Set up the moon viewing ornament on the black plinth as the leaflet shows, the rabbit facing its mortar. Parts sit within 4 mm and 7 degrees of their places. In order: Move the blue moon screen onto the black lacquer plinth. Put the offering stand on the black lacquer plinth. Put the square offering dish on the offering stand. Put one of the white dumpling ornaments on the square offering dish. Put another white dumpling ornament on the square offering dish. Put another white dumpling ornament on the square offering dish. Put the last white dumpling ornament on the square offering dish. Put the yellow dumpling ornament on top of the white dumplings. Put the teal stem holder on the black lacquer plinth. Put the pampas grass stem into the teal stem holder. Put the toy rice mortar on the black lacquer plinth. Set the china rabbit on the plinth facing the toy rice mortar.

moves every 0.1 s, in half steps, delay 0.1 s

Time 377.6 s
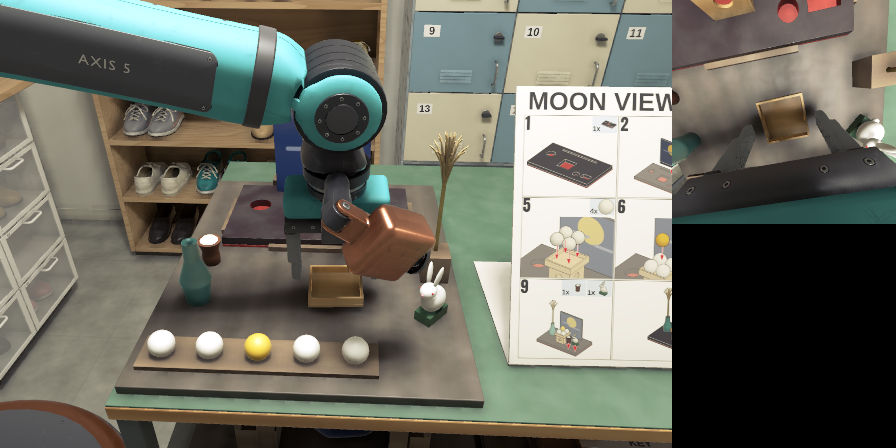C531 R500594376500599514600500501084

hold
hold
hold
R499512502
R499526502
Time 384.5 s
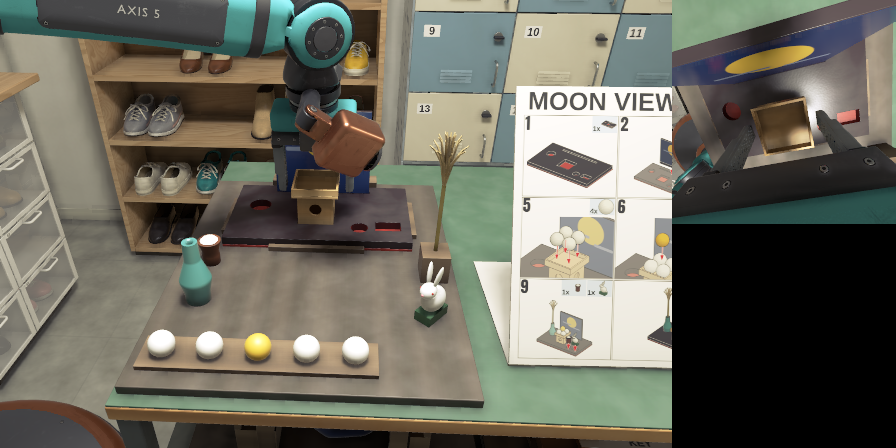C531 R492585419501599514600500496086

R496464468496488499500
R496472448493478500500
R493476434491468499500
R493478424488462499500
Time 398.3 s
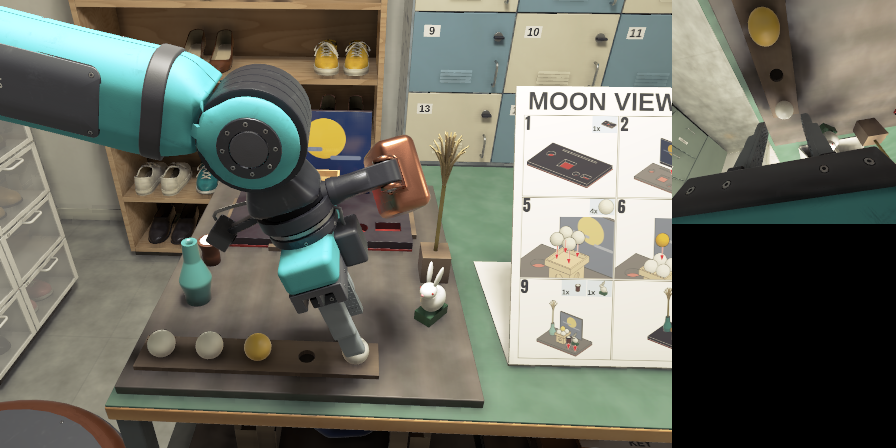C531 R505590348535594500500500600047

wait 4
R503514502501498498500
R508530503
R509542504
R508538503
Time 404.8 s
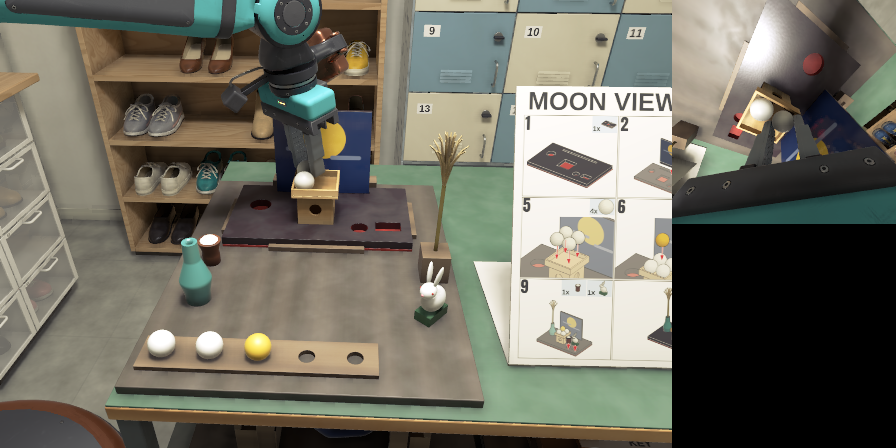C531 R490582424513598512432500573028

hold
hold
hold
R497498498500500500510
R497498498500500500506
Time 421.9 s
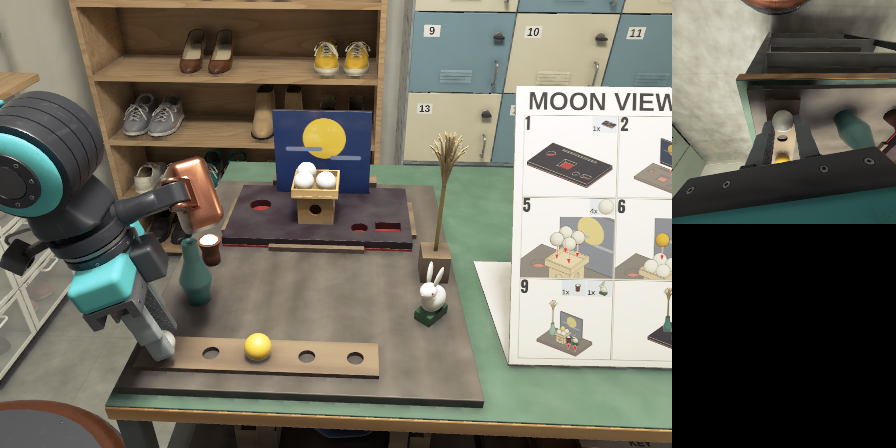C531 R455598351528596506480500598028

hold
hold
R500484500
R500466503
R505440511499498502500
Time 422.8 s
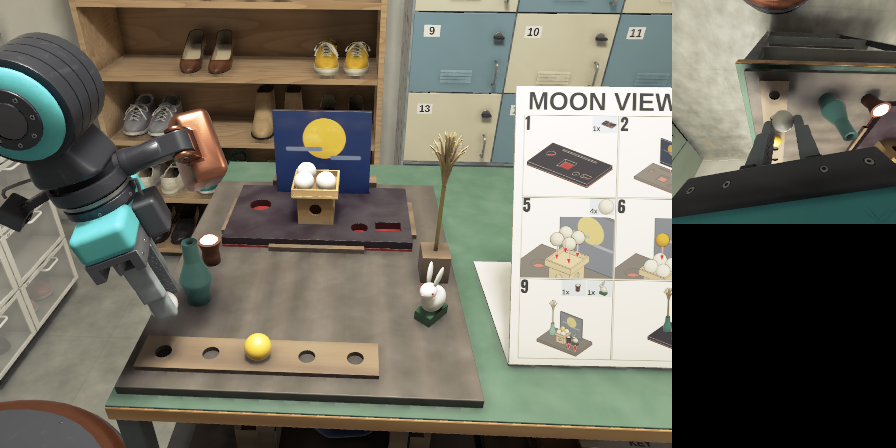C531 R457584355528596506477500597028

R544392579499480504500
R553410595498476506500
R560430605499474504500
R565456616498474506500
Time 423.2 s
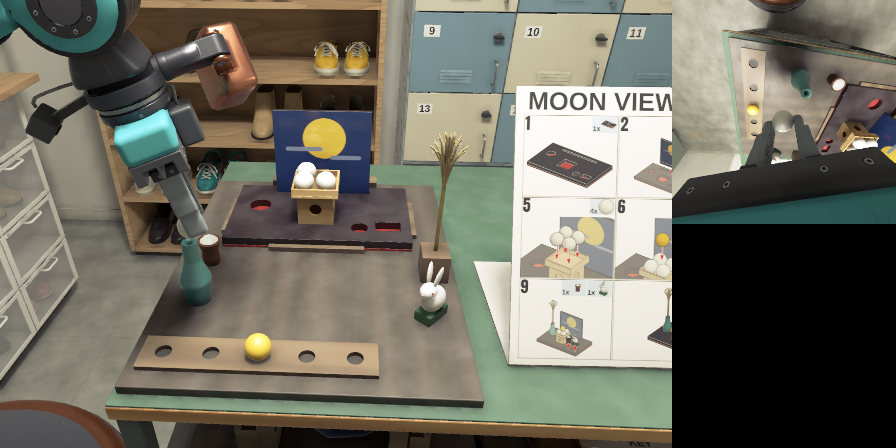C531 R466567369524597508463501593028

R570474622499474504500
R570488625498474506500
R572496626499474504500
R570502625499474504500
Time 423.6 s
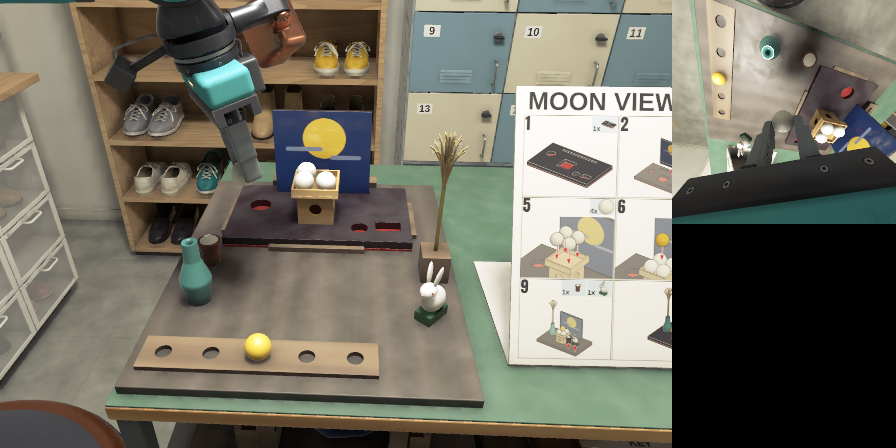C531 R478563389519598510450501587028

R570510625499474504500
R570520622499476504500
R568530618499478504500
R563544607498482503500
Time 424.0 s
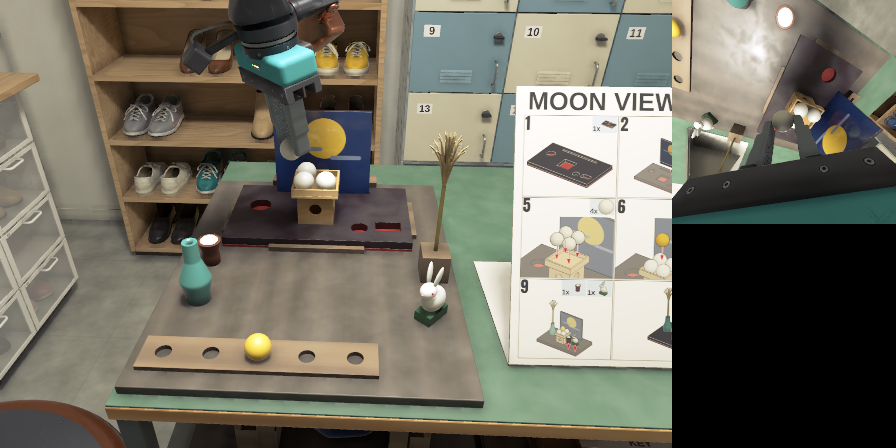C531 R489566409515598511439500579028

R554552593499484502500
R538554567499488502500
R523546544502492501500
R509530521
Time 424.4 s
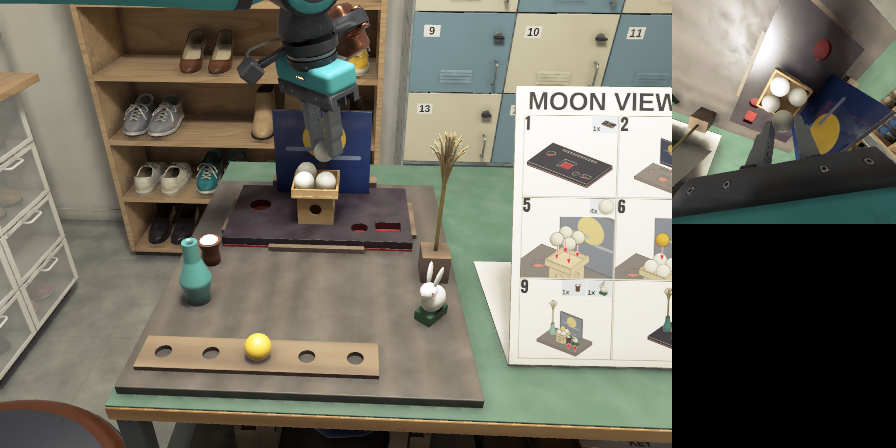C531 R497575422512599511433500574028

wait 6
R497496498
hold
hold
R497496498
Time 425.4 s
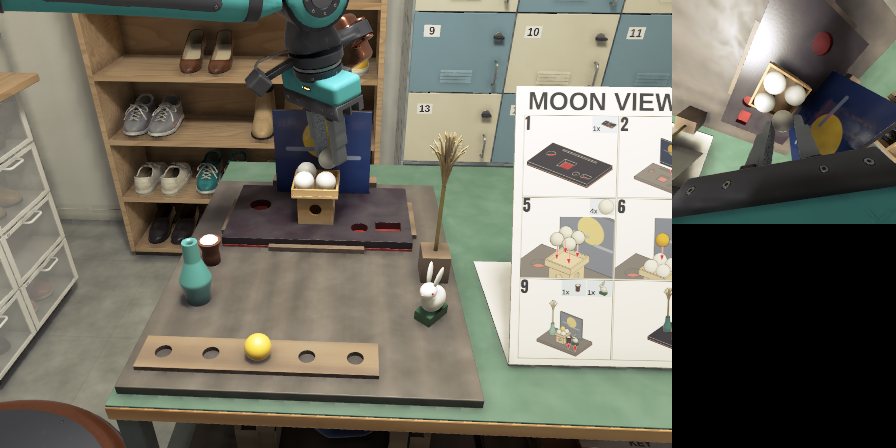C531 R498577423512599512432500574028

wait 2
R497498498
R496502499
R496504499
R496506499
R498508499
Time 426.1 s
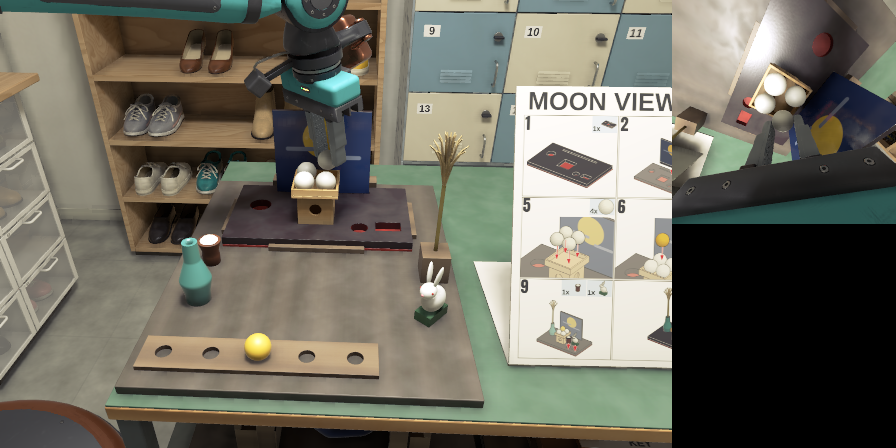C531 R497577423512599512432500574028

R498508499
R498510499
R496510499
R496510499
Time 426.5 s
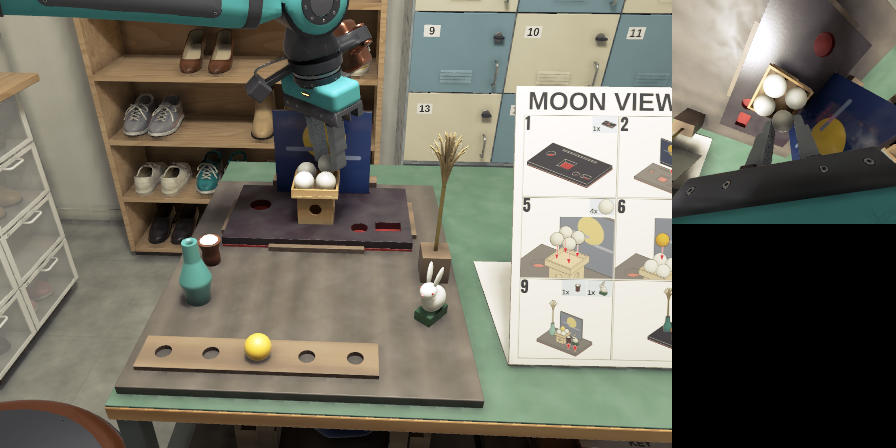C531 R498579423512599512432500574028

R496508499
R498508499
R498508499
R498506499
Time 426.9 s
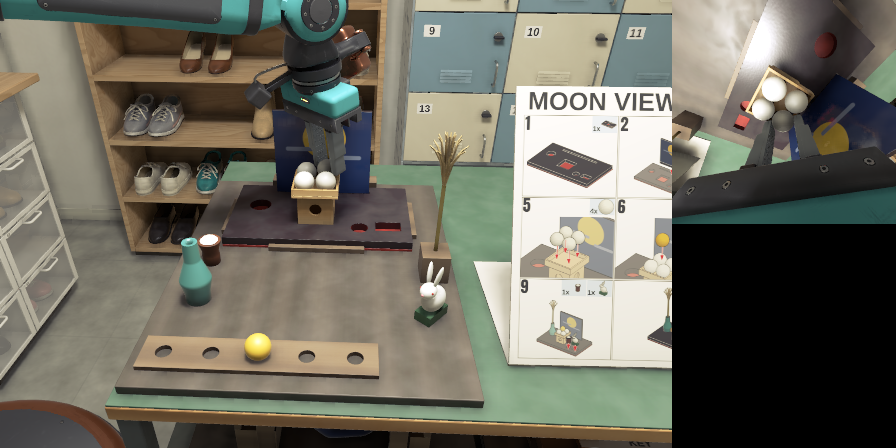C531 R497581423512599512432500574028

hold
hold
hold
R498498499498500499510
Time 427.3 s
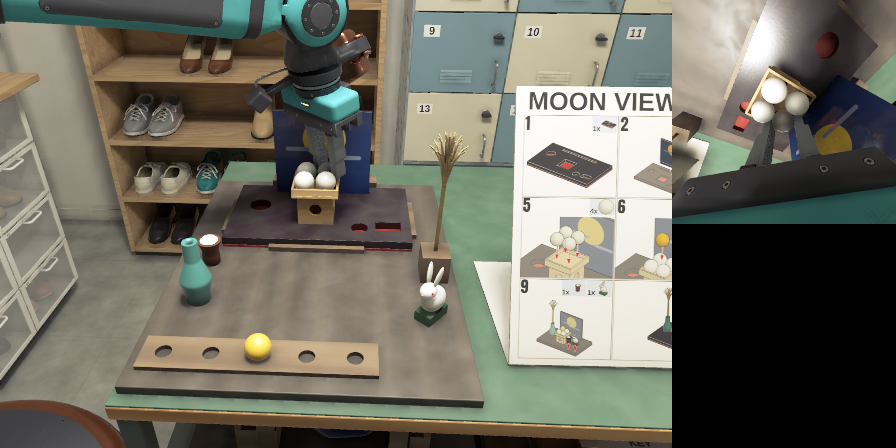C531 R497582423512599512432500574028

R498498499498500499506
hold
hold
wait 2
R496482499
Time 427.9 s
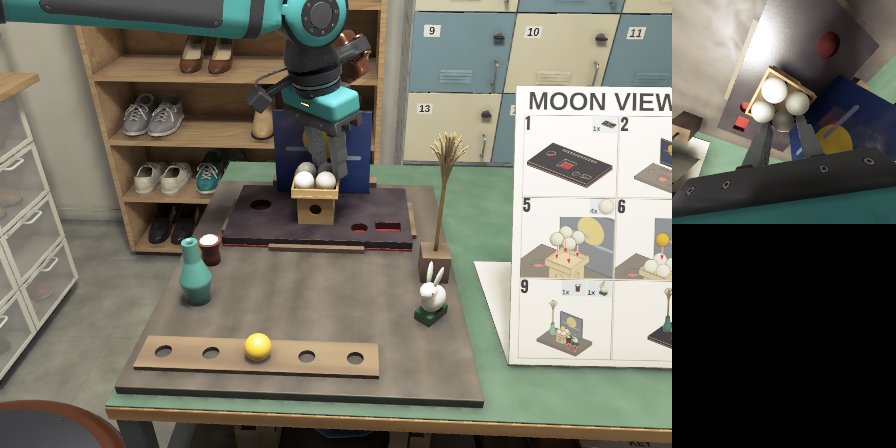C531 R497582423513599511432500574034

R497468498
R494460488
R491460471501502498500
R482466443503508500500
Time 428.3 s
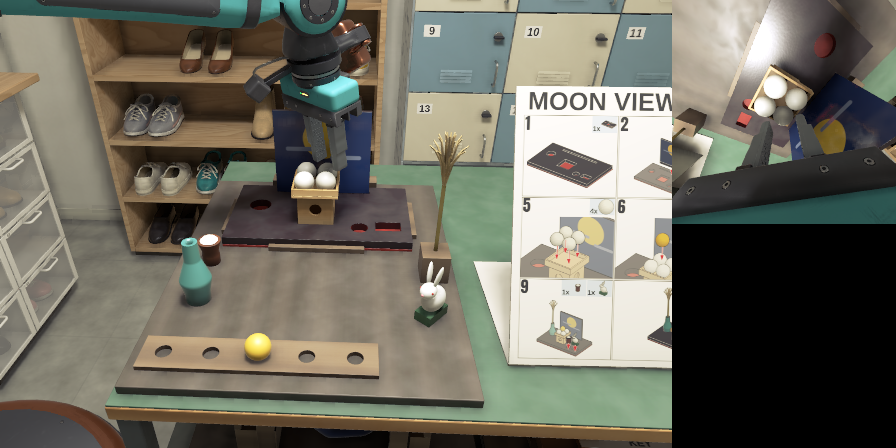C531 R497578422513599511432500574034

R476468416504514498500
R469472392504520495500
R466478379505524494500
R465484371503528492500
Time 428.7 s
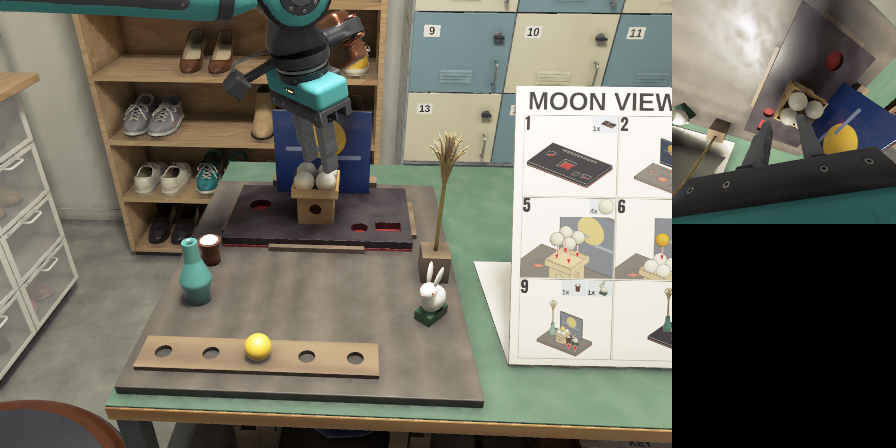C531 R493573407516598512440500580034

R464492368503530492500
R465504367503532492500
R465514367503532492500
R466526369504532491500
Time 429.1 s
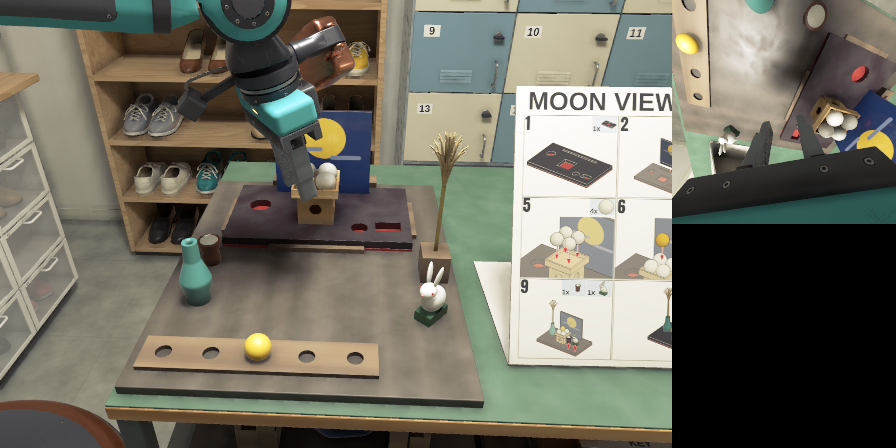C531 R488573385522597512454500589034

R466534372501532491500
R467544375501530491500
R468550376501530491500
R471554386500526493500
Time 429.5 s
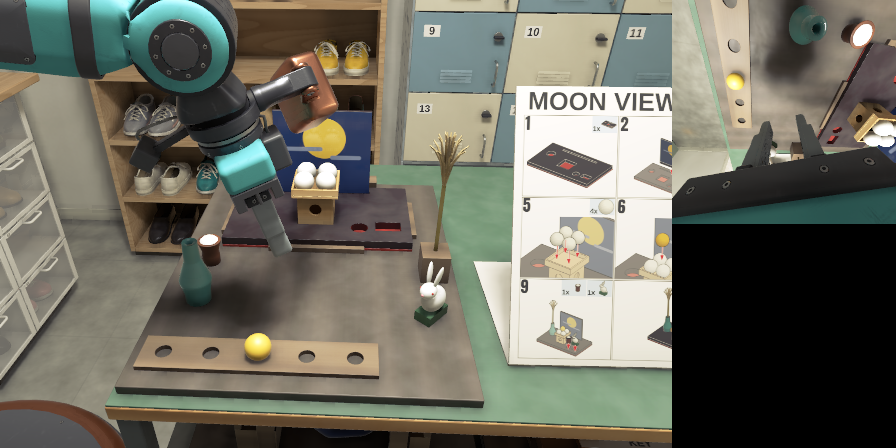C531 R483579367527596510468500595034

R475556398499522494500
R483552424498514496500
R489544447498510496500
R494528474
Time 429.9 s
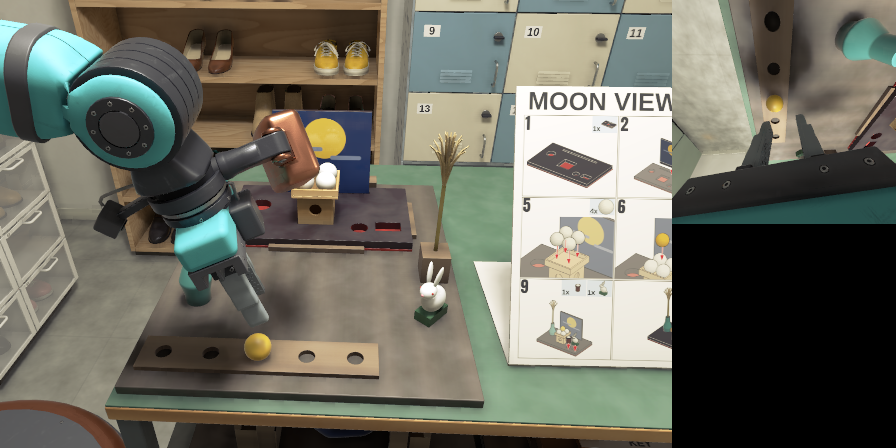C531 R480588351531595507480500598034

R497512488
hold
hold
hold
hold
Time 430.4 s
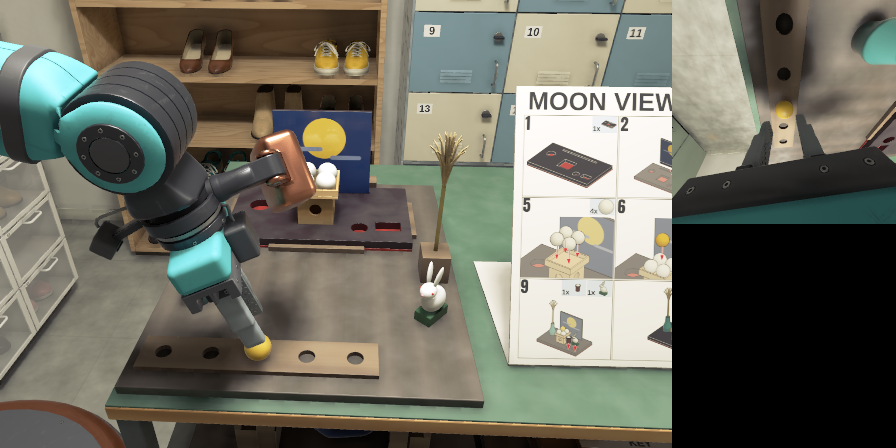C531 R479590349532594506481501598034

hold
R499498502
hold
R499500502
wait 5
R503514502502500501513
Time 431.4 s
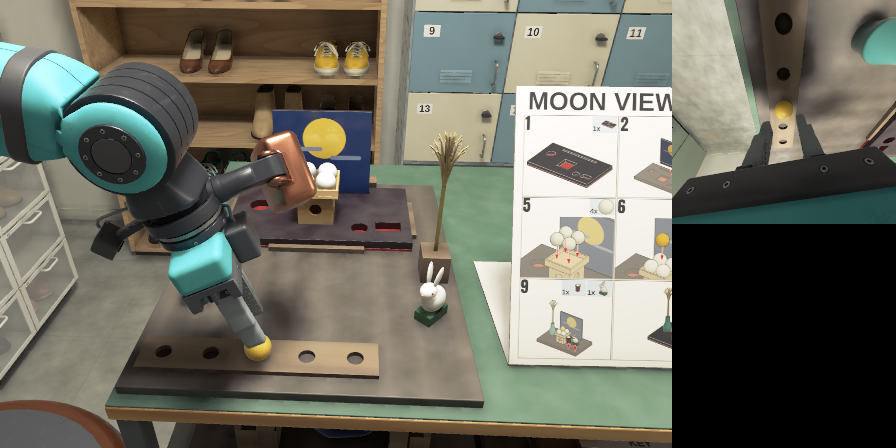C531 R479591349532594506481501598034

R505530504
R506542505
R505538504
R503524502
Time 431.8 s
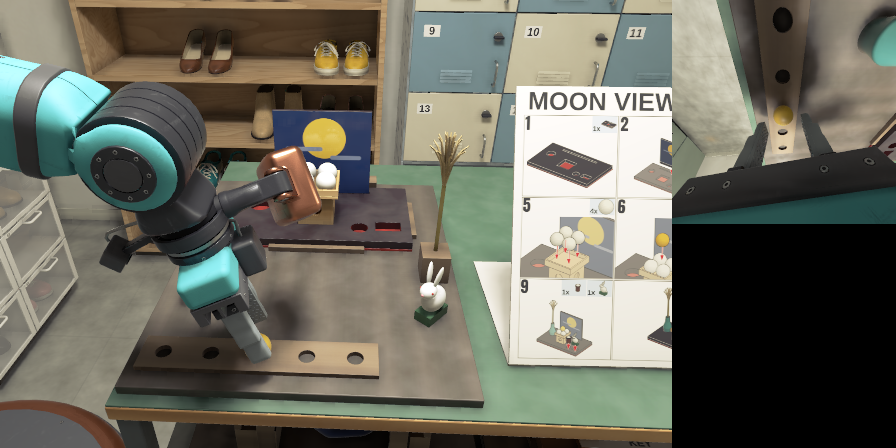C531 R480595350532595506481500598047

hold
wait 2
R497498500
hold
R497498500500500500476
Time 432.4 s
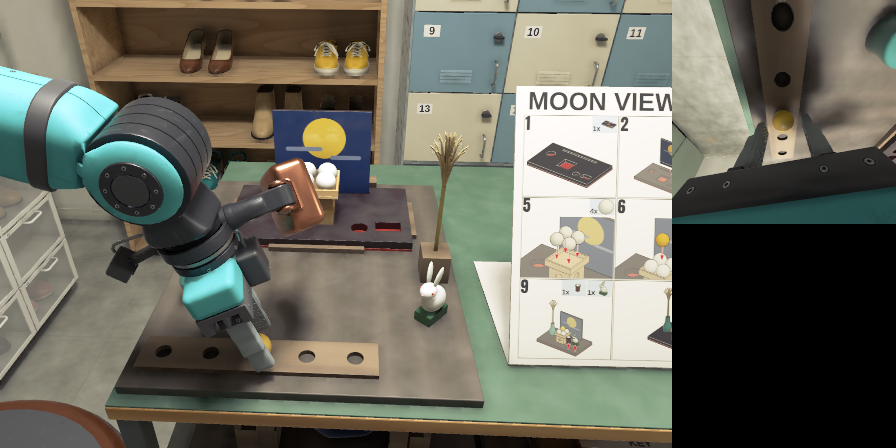C531 R481598350532595506481500598047

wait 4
R499498502500500500494
hold
hold
R500484500
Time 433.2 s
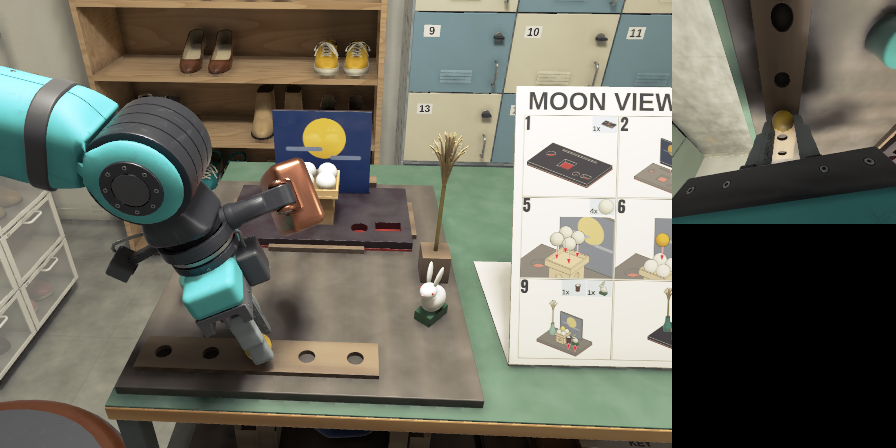C531 R481598350532595506481500598028

R499468502
R501454516
R503448534500502500500
R510440561
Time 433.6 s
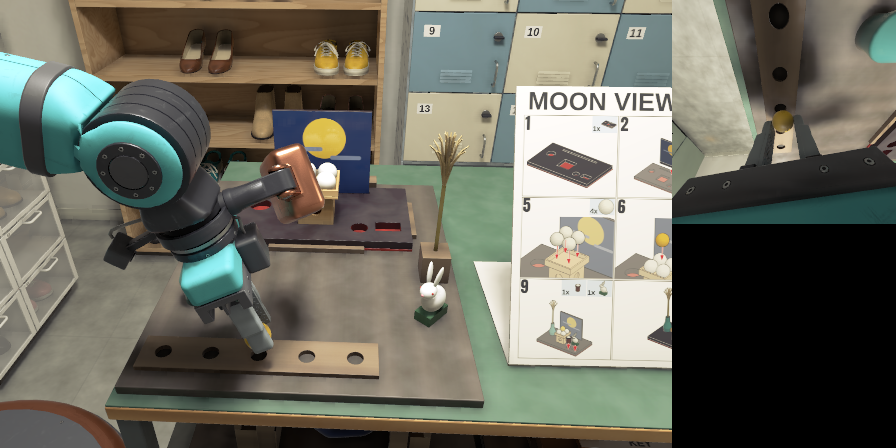C531 R481592352532595506482500598028

R515434585
R520428606501502498500
R521428618
R520432626501504498500
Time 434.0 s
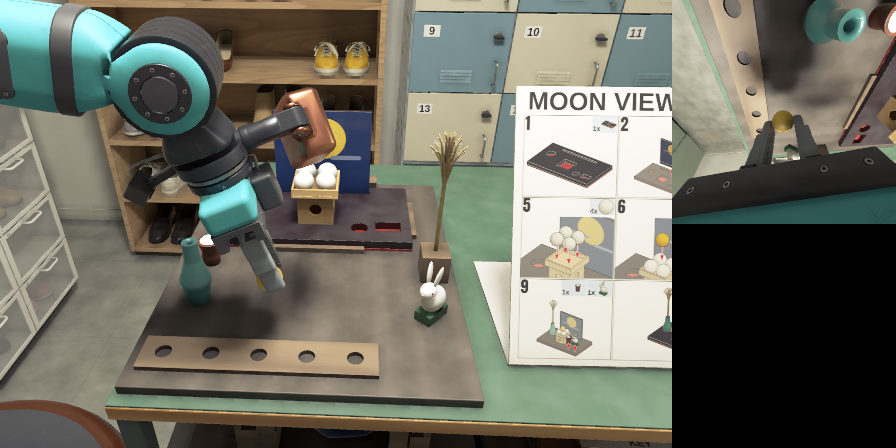C531 R484581367532595505483500599028

R523440630
R523450632501504498500
R525462636
R524472638501502498500
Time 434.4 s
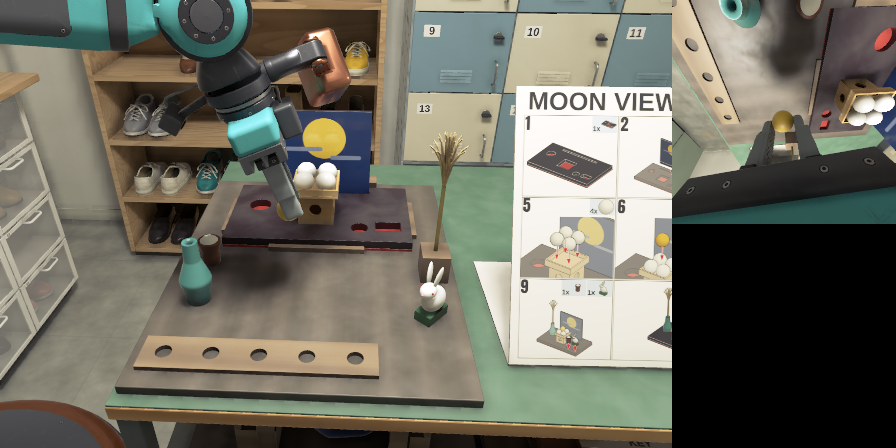C531 R488573388533594504485501599028

R524486638501502498500
R523496632
R521504621501502498500
R515512595
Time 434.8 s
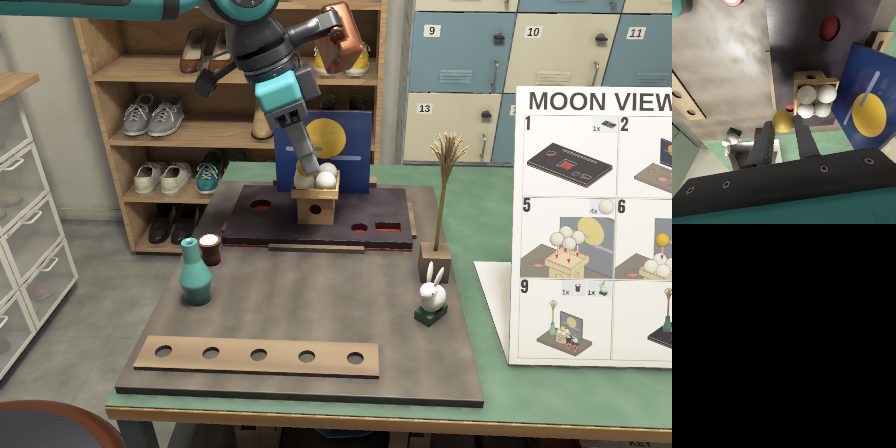C531 R493571410533594504486501599028

R509516566
R504512535
hold
hold
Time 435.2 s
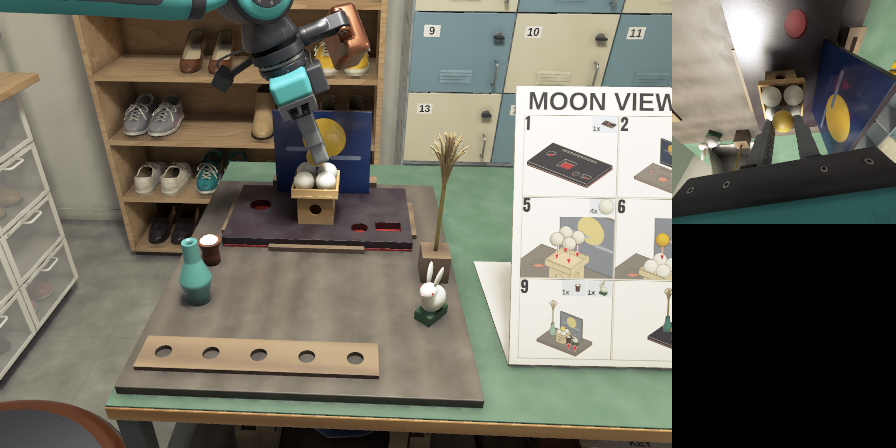C531 R494574419533594504487500599028

R497498500
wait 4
R497496498
hold
hold
R497496498
hold
hold
R497500498
R496504499
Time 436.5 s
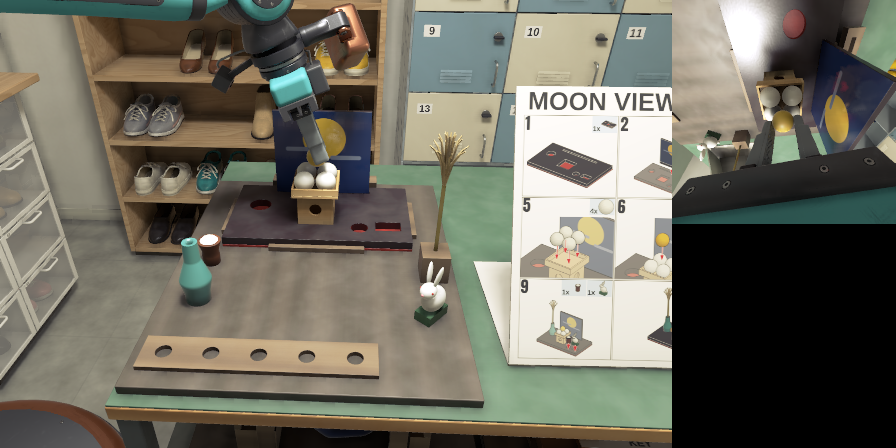C531 R494574419533594504487500599028

R494508498
R496510499
R496510499
R498510499
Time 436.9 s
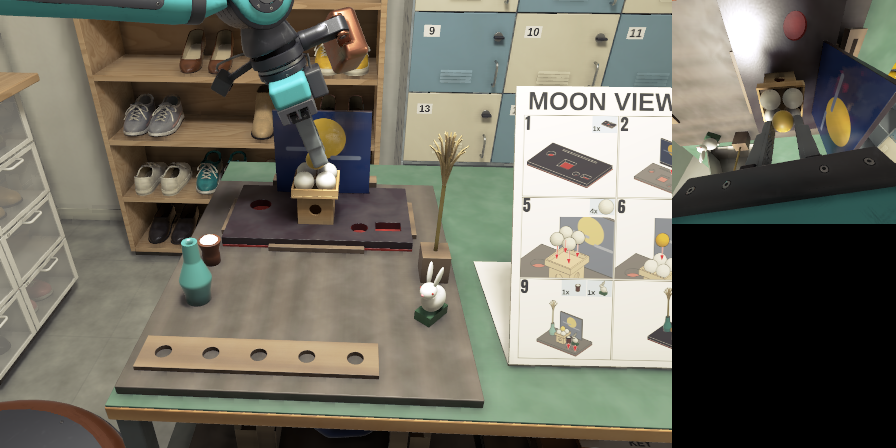C531 R494575419533594504487500599028

R498510499
hold
hold
R498496499
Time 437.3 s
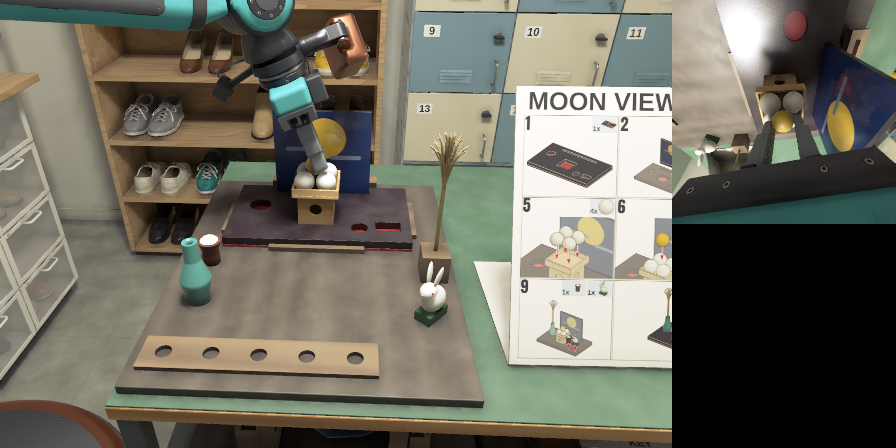C531 R494577419533594504487500599028

hold
hold
hold
hold
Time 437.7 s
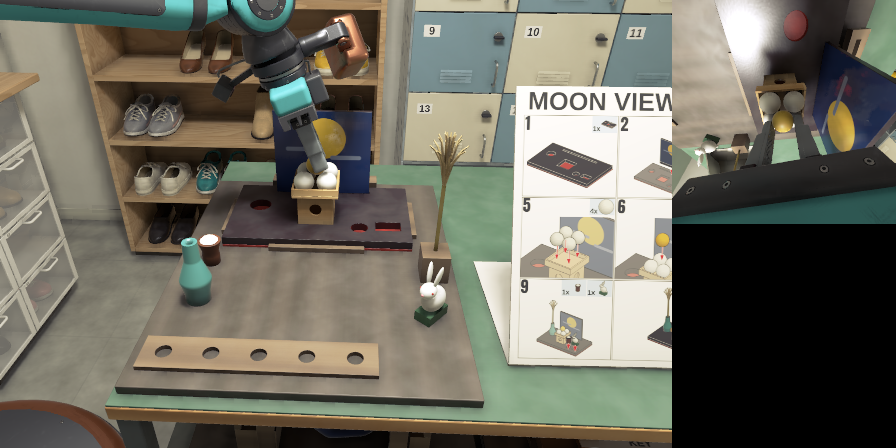C531 R494577419533594504487500599028

hold
R496496499500500500510
R496496499500500500506
hold
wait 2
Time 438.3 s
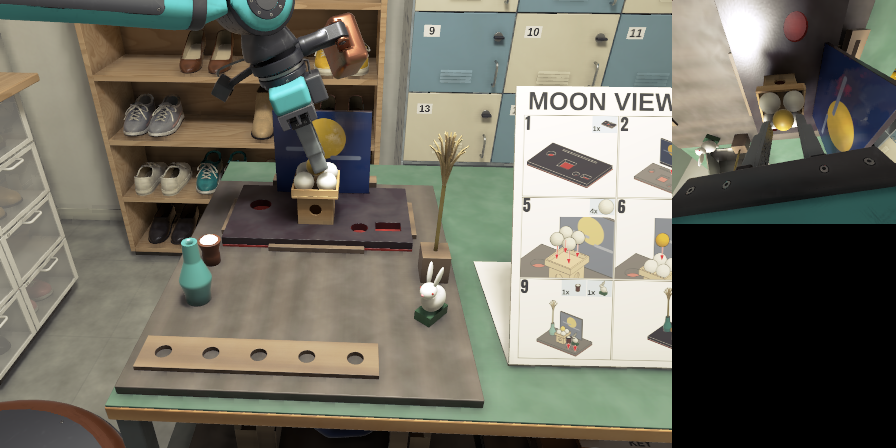C531 R494577419533594504487500599034

hold
R498484499
R495470496
R489462487
R477466474501500498500
R459476454501498498500
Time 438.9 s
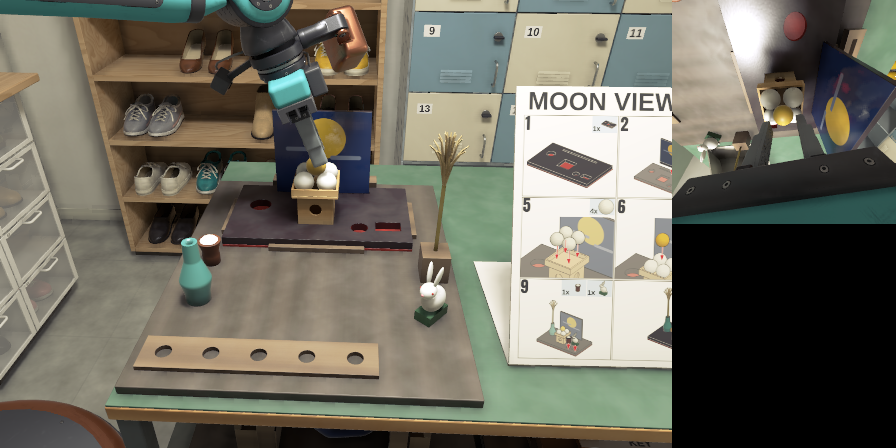C531 R493573418533594504487500599034

R441486431502496497500
R425494412501494496500
R415500402501492496500
R410504396501490496500
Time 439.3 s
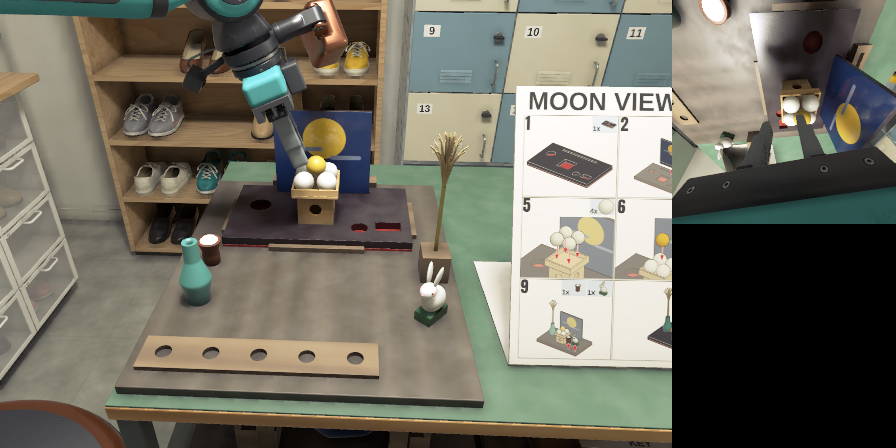C531 R484571407535594506484500599034

R408506395501490496500
R409508393501490496500
R410508396500492497500
R415512402500492497500
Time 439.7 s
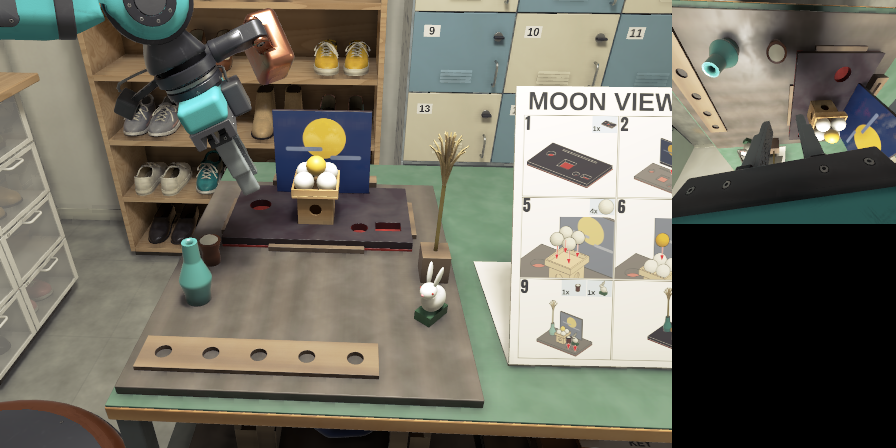C531 R470572390537592509479499598034

R424516411500494497500
R441522431
R461524452500498500500
R479518475
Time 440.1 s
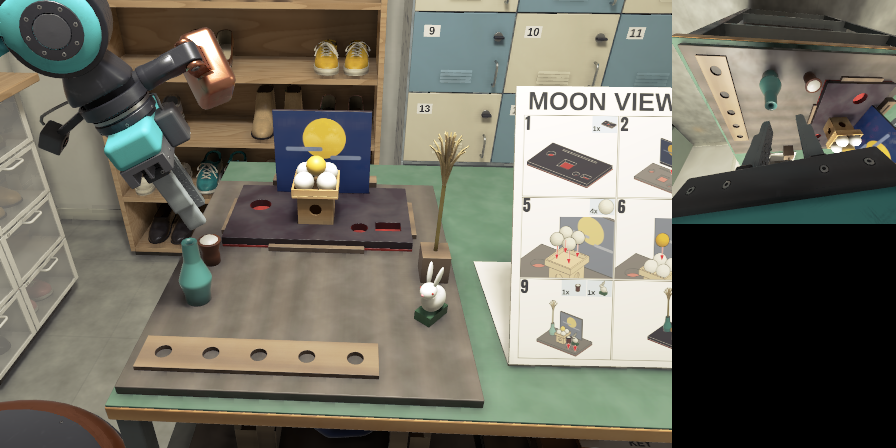C531 R458575376538592510475499597034

hold
hold
hold
hold
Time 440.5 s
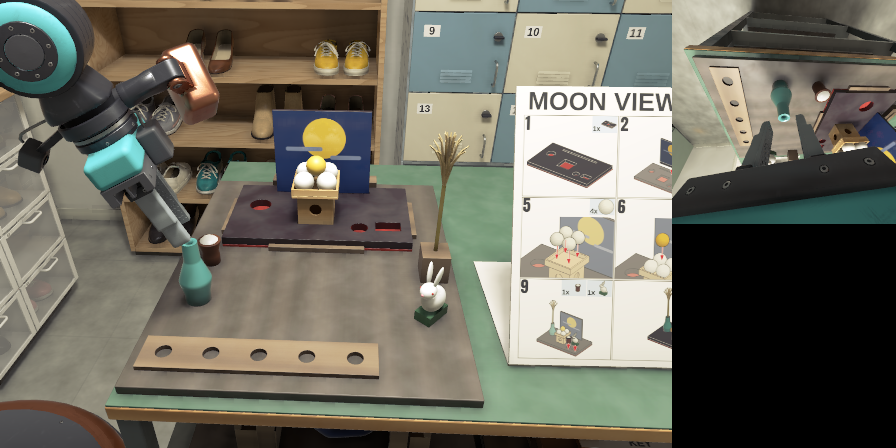C531 R456577374538592510475499597034

hold
hold
R500500503
hold
R500500503
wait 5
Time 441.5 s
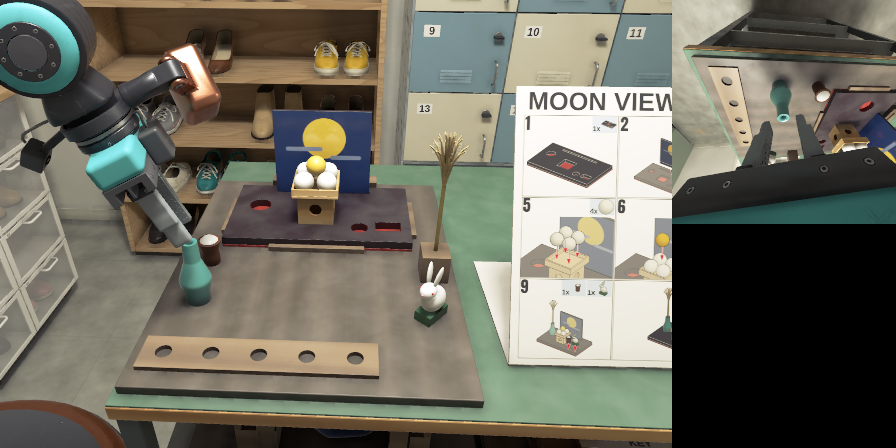C531 R457577374538592510475499597034

R502512501498498499504
R506524502
R508538503
R509542504
R508538503
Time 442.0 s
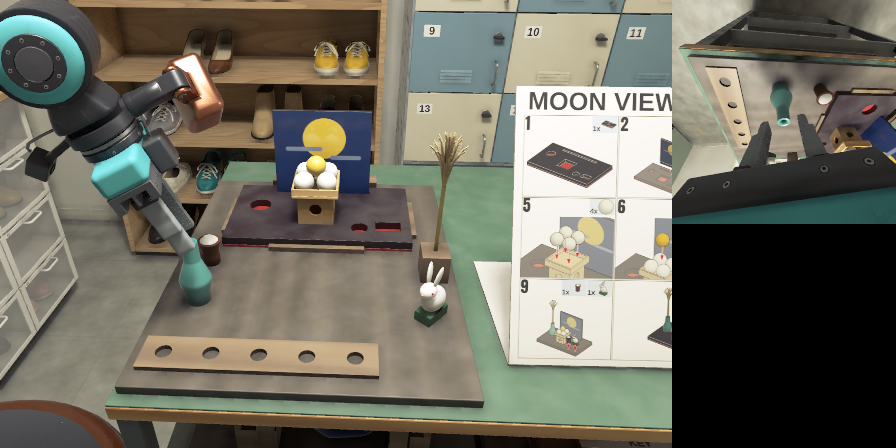C531 R458582374538592510474500597038

R506528502
R502516501
hold
hold
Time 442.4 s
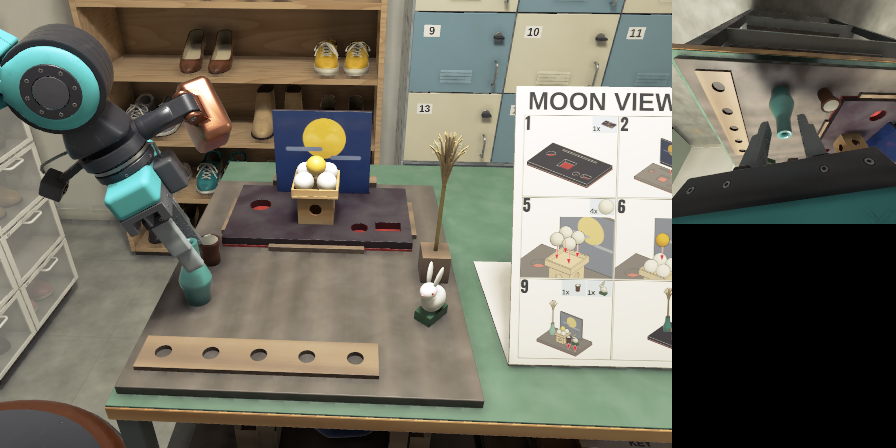C531 R459586374538592510474500597038

hold
R500498500500500500476
hold
hold
